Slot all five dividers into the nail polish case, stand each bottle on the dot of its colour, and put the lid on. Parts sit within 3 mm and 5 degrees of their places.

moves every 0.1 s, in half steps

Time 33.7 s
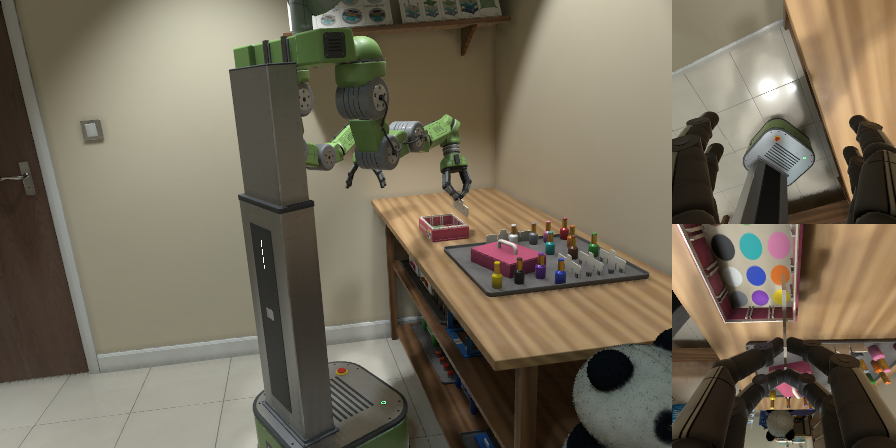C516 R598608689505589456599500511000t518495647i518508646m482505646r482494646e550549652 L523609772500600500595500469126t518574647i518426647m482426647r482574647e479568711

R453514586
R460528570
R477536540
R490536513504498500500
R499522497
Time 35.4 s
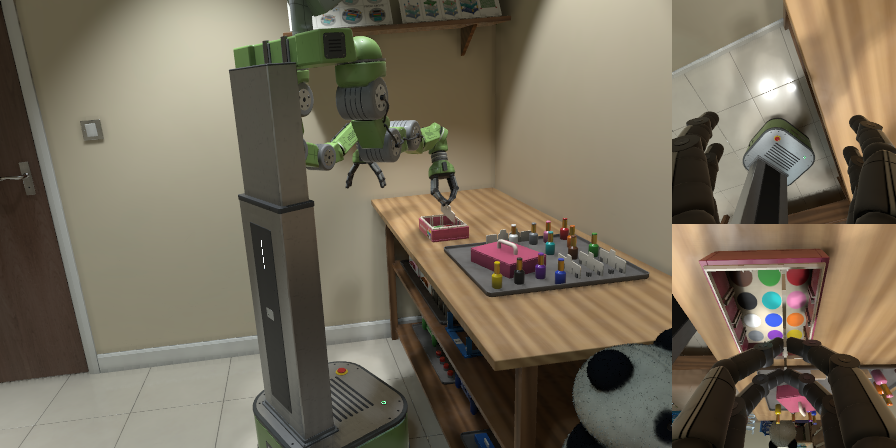C516 R592616701505590457599500511000t518495647i518508646m482505646r482494646e550549662 L523609772500600500595500469126t518574647i518426647m482426647r482574647e479568711

R499500497
R499506497
R499510497
R499510497
R499510497
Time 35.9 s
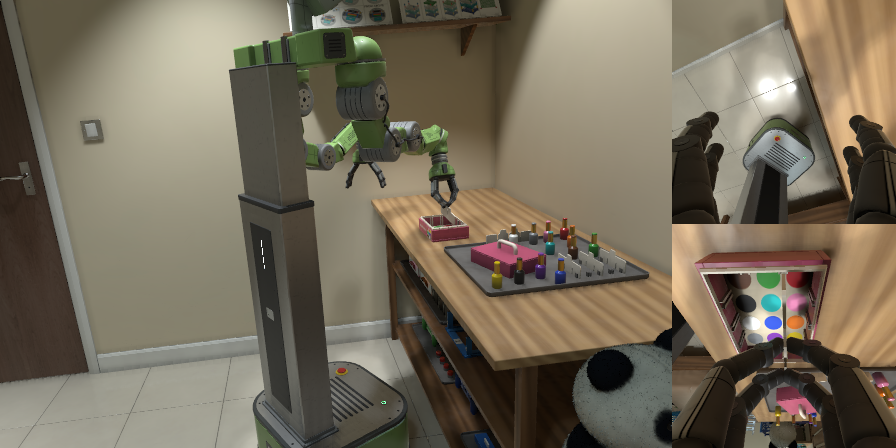C516 R592618701505590457599500511000t518495647i518508646m482505646r482494646e550550662 L523609772500600500595500469126t518574647i518426647m482426647r482574647e479568711

R499510497
R499510497
R499510497
R499510497
R499510497
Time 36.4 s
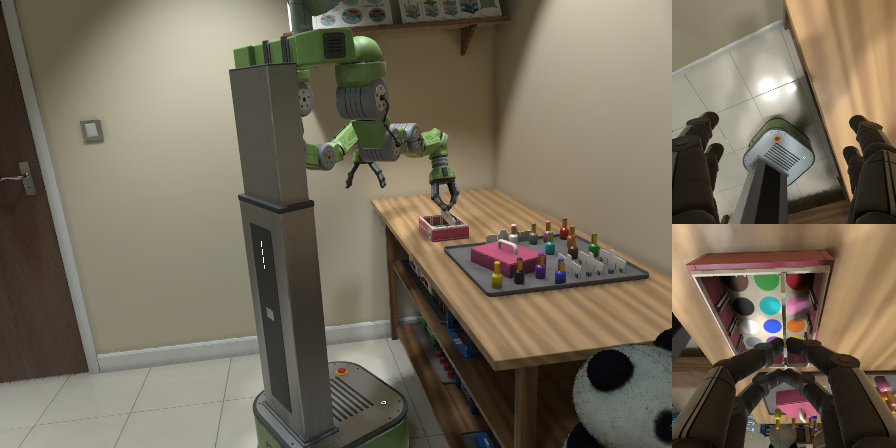C516 R592621701505590457599500511000t518495647i518508646m482505646r482494646e550551662 L523609771500600500595500469126t518574647i518426647m482426647r482574647e479568711

R498510499
R498512499
R498512499
R497516498
R498520496
